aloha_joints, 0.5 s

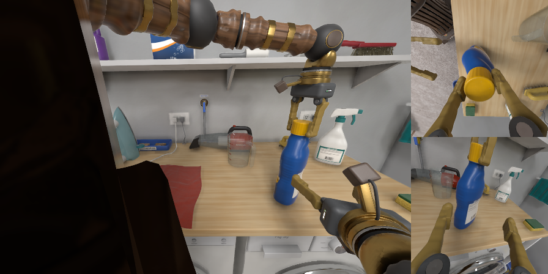R joints 44 12 96 94 -33 43 81, 498 142 158, 78 61 -17, 62 -79 0, 100. L joints 101 34 73 71 102 82 -162, 582 250 252, -1 0 -100, 30 96 0, 47. Torso joints 590. Camera 144 79 373, 50 79 -35, 84 -54 -2
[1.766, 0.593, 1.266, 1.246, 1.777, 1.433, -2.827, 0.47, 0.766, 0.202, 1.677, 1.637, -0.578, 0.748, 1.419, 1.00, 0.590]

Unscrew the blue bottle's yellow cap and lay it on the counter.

[1.794, 0.594, 1.275, 1.247, 1.788, 1.461, -2.826, 0.38, 0.764, 0.203, 1.677, 1.640, -0.580, 0.749, 1.419, 1.00, 0.590]
